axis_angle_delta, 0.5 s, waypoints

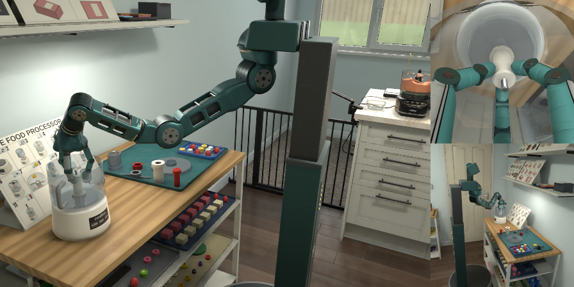R 534 369 182, -4 -3 -100, -99 12 3, 23, tips 0 -18 152, 18 11 153, -18 10 152. Base. Camera -258 1192 699, 35 -87 -35, -93 -38 2

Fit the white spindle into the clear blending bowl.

position: -0.1 0.0 0.3; rotation: 0.55 -0.83 0.11 0.1; gripper: 4.3; thumb: 0.0 -1.3 0.0; index: 0.8 0.5 -0.1; middle: -0.9 0.6 -0.1
base: 0.0 0.0 0.0
